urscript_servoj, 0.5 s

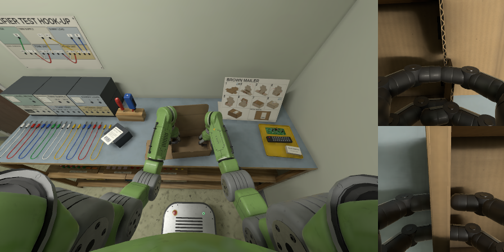R joints -11 -5 49 54 138 122 52, 508 -116 20, 0 1 -100, -12 99 1, 11, tips 18 -11 129, 18 16 126, -18 10 128, -18 -11 129. L joints -12 8 18 88 118 150 42, 498 111 65, 1 0 -100, -4 100 0, 0, tips 19 4 130, 18 -5 131, -18 2 128, -18 -11 113. Torso joints 792. Base. Camera 104 -1 778, 58 1 -81, 2 -100 0
servoj([-0.1894, -0.0819, 0.8472, 0.9507, 2.4151, 2.1256, 0.9130]) # right
rq_move(233) # right
set_thumb([0.018, -0.011, 0.129]) # right
set_index([0.018, 0.016, 0.126]) # right
set_middle([-0.018, 0.010, 0.128]) # right
set_ring([-0.018, -0.011, 0.129]) # right
servoj([-0.2030, 0.1466, 0.3079, 1.5312, 2.0655, 2.6120, 0.7354]) # left
rq_move(255) # left
set_thumb([0.019, 0.004, 0.130]) # left
set_index([0.018, -0.005, 0.131]) # left
set_middle([-0.018, 0.002, 0.128]) # left
set_ring([-0.018, -0.011, 0.113]) # left
set_torso([0.792])
set_base([0.000, 0.000, 0.0000])

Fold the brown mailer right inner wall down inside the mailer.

servoj([-0.1828, -0.0636, 0.8287, 0.9376, 2.4275, 2.1091, 0.9145]) # right
rq_move(255) # right
set_thumb([0.018, 0.005, 0.118]) # right
set_index([0.018, -0.001, 0.117]) # right
set_middle([-0.018, -0.014, 0.110]) # right
set_ring([-0.018, 0.016, 0.109]) # right
servoj([-0.2001, 0.1565, 0.2843, 1.5230, 2.0922, 2.5831, 0.7559]) # left
set_thumb([0.019, -0.017, 0.114]) # left
set_index([0.018, 0.027, 0.104]) # left
set_middle([-0.018, 0.021, 0.108]) # left
set_ring([-0.018, -0.013, 0.119]) # left
